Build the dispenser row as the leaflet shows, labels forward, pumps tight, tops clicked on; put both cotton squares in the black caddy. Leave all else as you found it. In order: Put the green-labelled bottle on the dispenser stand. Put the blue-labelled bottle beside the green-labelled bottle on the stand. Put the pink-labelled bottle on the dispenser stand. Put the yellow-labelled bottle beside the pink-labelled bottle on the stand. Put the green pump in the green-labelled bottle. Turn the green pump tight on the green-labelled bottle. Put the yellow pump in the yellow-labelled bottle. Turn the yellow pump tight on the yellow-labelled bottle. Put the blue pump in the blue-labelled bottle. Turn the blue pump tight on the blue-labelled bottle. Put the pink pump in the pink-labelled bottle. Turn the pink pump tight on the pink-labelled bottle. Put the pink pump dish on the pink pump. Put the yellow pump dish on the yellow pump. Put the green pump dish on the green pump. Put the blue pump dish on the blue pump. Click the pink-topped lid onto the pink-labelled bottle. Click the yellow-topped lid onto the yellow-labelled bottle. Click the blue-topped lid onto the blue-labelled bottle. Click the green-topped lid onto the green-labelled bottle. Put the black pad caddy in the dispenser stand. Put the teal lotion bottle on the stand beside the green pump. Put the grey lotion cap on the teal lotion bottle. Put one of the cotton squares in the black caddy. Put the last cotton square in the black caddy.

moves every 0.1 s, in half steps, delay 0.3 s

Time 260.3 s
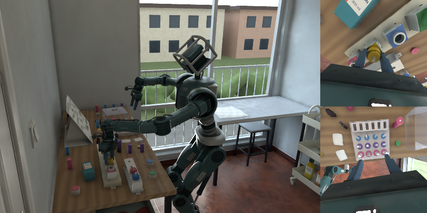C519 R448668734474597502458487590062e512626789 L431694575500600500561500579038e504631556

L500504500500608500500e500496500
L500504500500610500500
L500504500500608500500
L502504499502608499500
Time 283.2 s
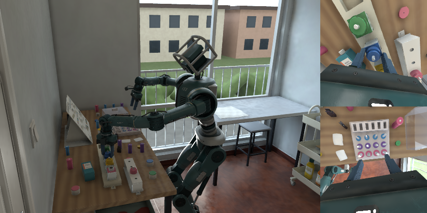C519 R448668734474597502458487590062e512626789 L426694593500600500597500474048e496629566

L500502500500392500500
L500500500500392500500e502500499
L500500500500392500500
L500500500500394500500
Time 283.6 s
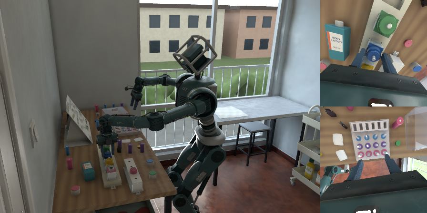C519 R448668734474597502458487590062e512626789 L426694592500600500585500552048e496629566

L500502500502392499500e498500501
L500500500502392499500
L500498500499394498500
L500500500499392498500
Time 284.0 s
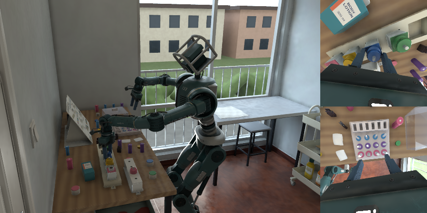C519 R448668734474597502458487590062e512626789 L426694593500600500521500598048e496630566

L500500500500392500500e499498498
L500502500500392500500
L500500500500392500500
L500500500500392500500
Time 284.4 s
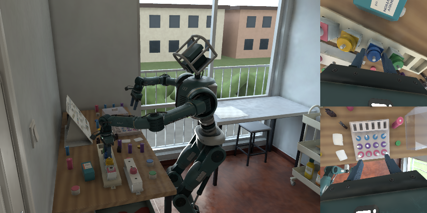C519 R448668734474597502458487590062e512626789 L426694593500600500444500583048e496630567

L502500499499392498500e500498500
L502500499499396498500
L498500501500410500500
L498500501500432500500
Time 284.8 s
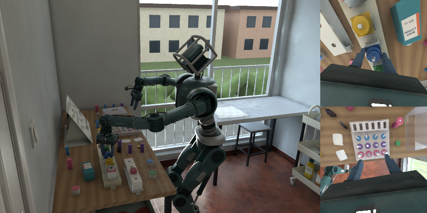C519 R448668734474597502458487590062e512626789 L426694593500600500403500526048e496631566

L500500500500462500500
hold
hold
L500500500500500500500
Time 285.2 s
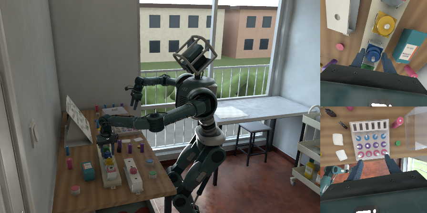C519 R448668734474597502458487590062e512626789 L426694592500600500409500458048e496631567

hold
L500500500500500500475
hold
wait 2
L500500500500504500500
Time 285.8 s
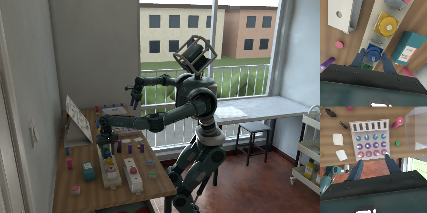C519 R448668734474597502458487590062e512626789 L426694593500600500410500456046e496631567

L500500500500528500500
L500500500500554500500
L500500500500580500500e502494499
L500500500500600500500
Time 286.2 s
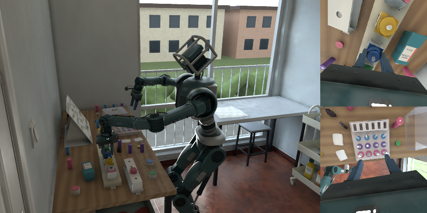C519 R448668734474597502458487590062e512626789 L426694593500600500410500457038e496631567

L500500500500606500500
L500502500500608500500e500496500
L500502500502608499500
L502500499502608499500
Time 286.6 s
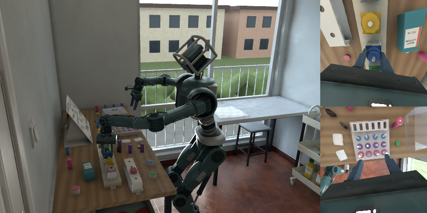C519 R448668734474597502458487590062e512626789 L426694593500600500401500511038e496630567

L503500501501606502500
L503502501500608500500e499492498
L500502500500608500500
L500502500502608499500
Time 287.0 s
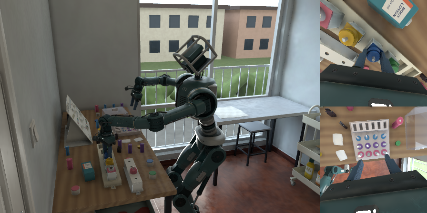C519 R448668734474597502458487590062e512626789 L426694592500600500439500579038e496630567

L502502499500610500500
L502502499500608500500
L502502499500608500500e498496501
L502502499500608500500
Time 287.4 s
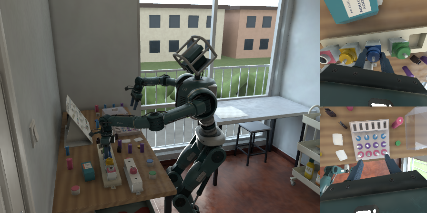C519 R448668734474597502458487590062e512627789 L426694593500600500515500599038e496629566

L502502499500608500500
L500502500499606498500
L500502500499608498500e496492505
L502502499500608500500
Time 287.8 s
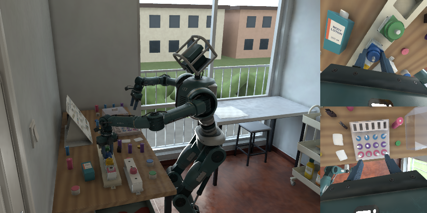C519 R448668734474597502458487590062e512626789 L426694593499600501583500556038e496629566

L502502499500608500500
L501502497500608500500
L501502497500608500500
L501502497500606500500e498492501
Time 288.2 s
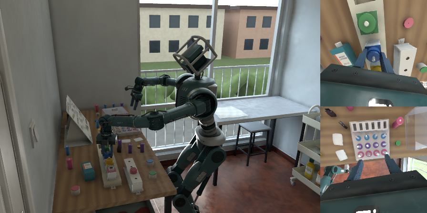C519 R448668734474597502458487590062e512627789 L426695593500600500598500480038e496628566

L501502497498592501500
L500502500498572501500
L503502501500544500500
L502502499500520500500
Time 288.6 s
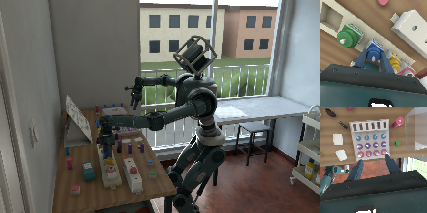C519 R448668734474597502458487590062e512626789 L426695593500600501562501421038e496628566

hold
hold
L500502500499504498510
hold
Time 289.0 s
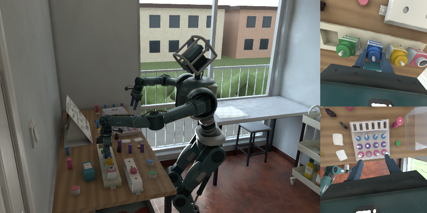C519 R448668734474597502458487590062e512626789 L426695593499600500525500403038e496628566

L500500500
hold
hold
hold
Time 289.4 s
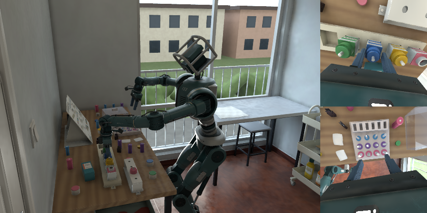C519 R448668734474597502458487590062e512626789 L426695592500600500524500403046e496628567

L500488500
L500476500
L500458500500496500500
L500444500500488500510
L507442496500472500500
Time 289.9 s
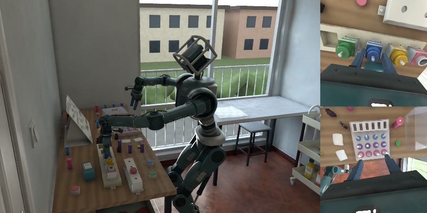C519 R448668734474597502458487590062e512626789 L426694592500600500523500403048e496628566

L517450486500452500500
L537466469500428500500
L553482454500412500500e545484440
L566494443502402499500
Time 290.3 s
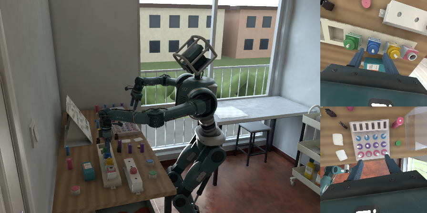C519 R448668734474597502458487590062e512626789 L426683592500600500533500406058e496623564

L569498441502400499500
L571502437501400497500
L570504438499402498500
L571508440499400498500
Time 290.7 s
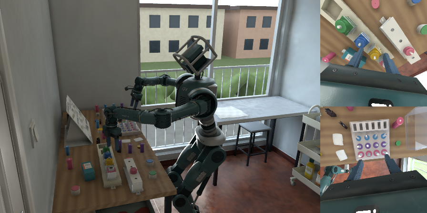C519 R448668734474597502458487590062e512626789 L437678583499600500582501443058e506620552

L568514444502402499500e573500458
L562522448502408499500e568498465
L553524454499418498500e557502475
L541522464499436498500e540502484
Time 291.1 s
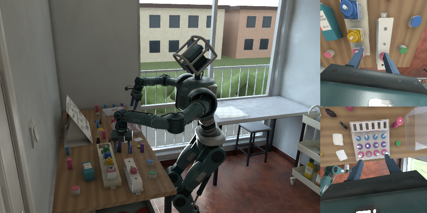C519 R448668734474597502458487590062e512626789 L453679570499600500599501514058e522621540

L529516474500458500500
L515508486500478500500
L507504496
L502500499
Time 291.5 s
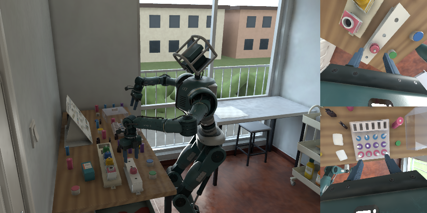C519 R448668734474597502458487590062e512626789 L464684560500600500573500568058e535621534

hold
hold
hold
L498508501
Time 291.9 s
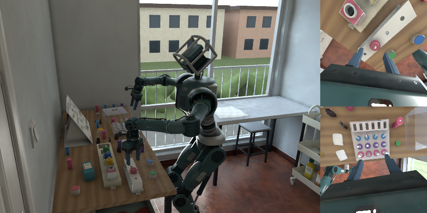C519 R448668734474597502458487590062e512626789 L467685558500600500566500575058e537622533

L499516503
L500528504
L500538507502498499500
L499544506
L499542503500498500500
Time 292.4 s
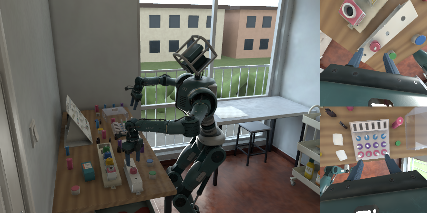C519 R448668734474597502458487590062e512626789 L466686558500600500567500575058e537622534

L499538503
L499532503
L500522500
L502514499
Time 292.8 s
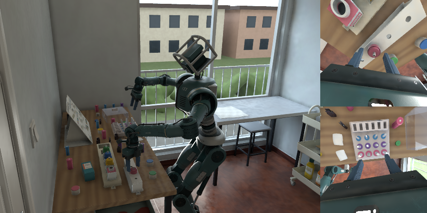C519 R448668734474597502458487590062e512626789 L466696560500600500565500576058e536625534

L500508500
L500502500
hold
hold
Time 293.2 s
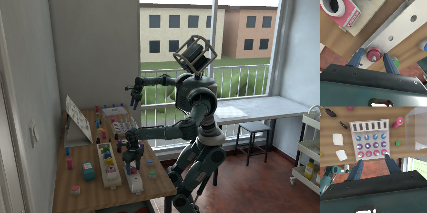C519 R448668734474597502458487590062e512626789 L466701560500600500565500576058e535626535

L499500498500500500465
hold
L500500500
hold
hold
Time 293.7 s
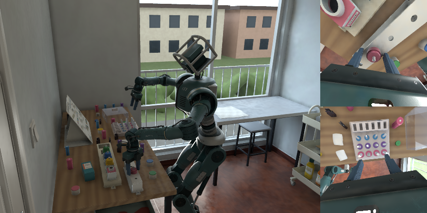C519 R448668734474597502458487590062e512626789 L466701560500600500565500576055e535626535

hold
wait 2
L500490500
L500476500
L500458500
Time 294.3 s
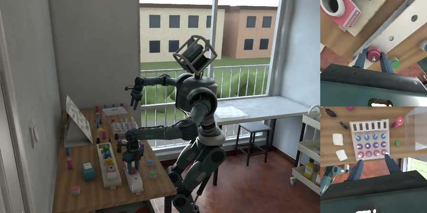C519 R448668734474597502458487590062e512626789 L466701560500600500566500576038e535626535

L500446500
L498442501500496500500
L497444502500488500500
L491452501499466498500
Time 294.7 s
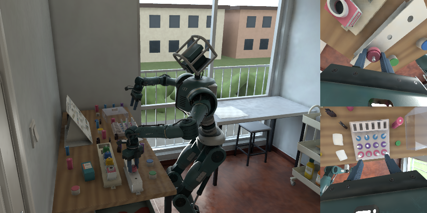C519 R448668734474597502458487590062e512626789 L466696560500600500566500576038e536625534

L484460498499440498500e482484505
L476470496500420500500
L472476497500408500500
L470480498502404499500
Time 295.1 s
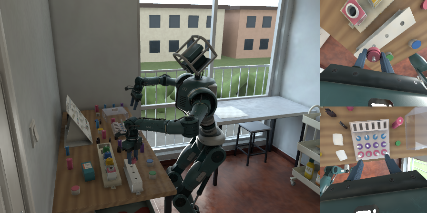C519 R448668734474597502458487590062e512626789 L465684560500600500555500583038e536622534

L468484499500402500500
L467490497500402500500
L466494496500402500500e474492512
L466498496500406500500
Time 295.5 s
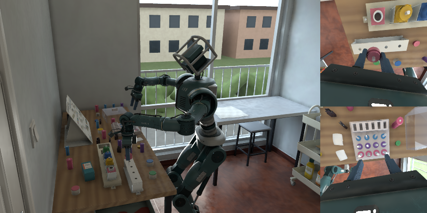C519 R448668734474597502458487590062e512627789 L459678559500600500493500600038e531621536

L467498497498410501500
L466500498500408500500
L463500498500402500500
L463500495500402500500
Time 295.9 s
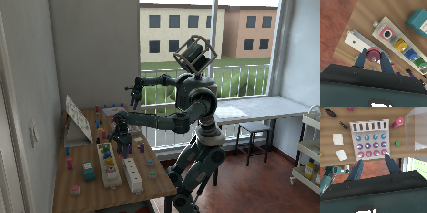C519 R448668734474597502458487590062e512626789 L452676558500600501428500569038e525620539

L465500497500404500500e470498520
L465500497500406500500e466494522
L467500497498410501500
L475502497500428500500
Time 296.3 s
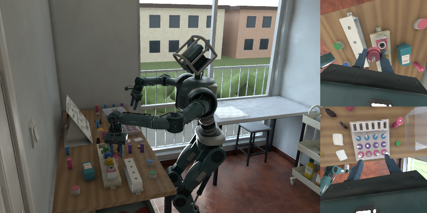C519 R448668734474597502458487590062e512626789 L444676557500600500400500505038e518621543

L482502498500450500500
L490502499500474500500
L497504499
L500504500500498500500
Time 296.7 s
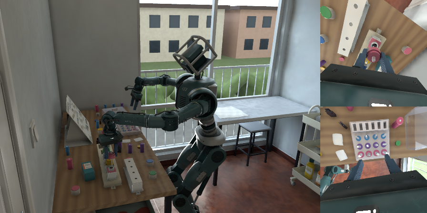C519 R448668734474597502458487590062e512626789 L438677557500600500417500444038e512620547

hold
hold
hold
hold
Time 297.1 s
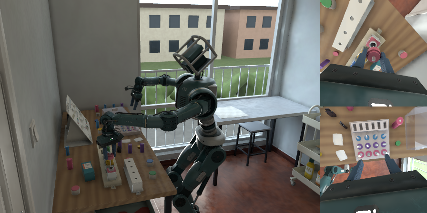C519 R448668734474597502458487590062e512626789 L436677557500600500424500434038e511621548

L503504501
L503512501
L503524501
L503534501
L501536502
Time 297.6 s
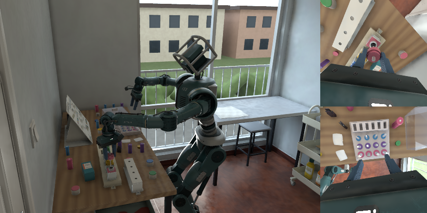C519 R448668734474597502458487590062e512626789 L437678557500600500424500434038e511621548

L500530500
L500520500
L500510500
L500506500
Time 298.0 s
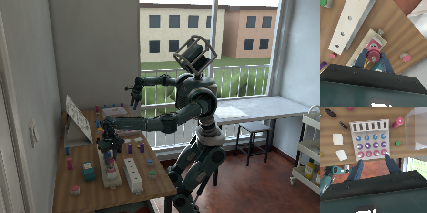C519 R448668734474597502458487590062e512626789 L437684557500600500424500434038e512624548

hold
hold
hold
hold
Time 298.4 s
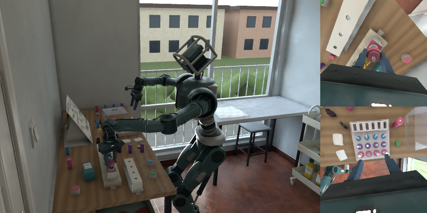C519 R448668734474597502458487590062e512626789 L437687557500600500424500434038e512625548

L500502500
L500506500
L500510500
L500514500
L500520500
L500522500
L500520500
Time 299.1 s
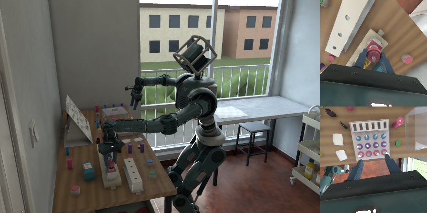C519 R448668734474597502458487590062e512626789 L437688557500600500424500434038e512626548

L500518500
L500512500
L500506500500504500500e498496501
L501504502500528500500e500496500
